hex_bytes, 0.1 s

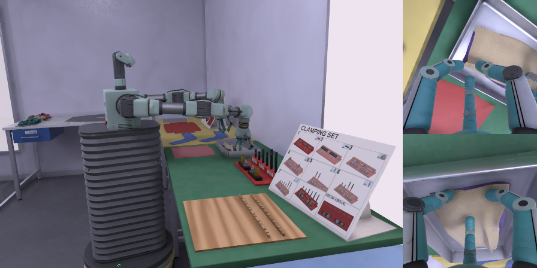R 223 462 1693, -5 99 15, -90 -11 43, 56, tips 0 -36 146, 31 18 146, -31 18 147. L 143 369 1887, 20 96 18, 93 -14 -34, 22, tips 0 19 146, 17 -10 147, -16 -9 147. Base. Camera 486, -1 20 98, 100 3 0

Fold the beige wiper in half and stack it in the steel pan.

80480B7FE8008008008438007EA802815808802800800800800800800800800800D7F800800800800800800800800800800800800
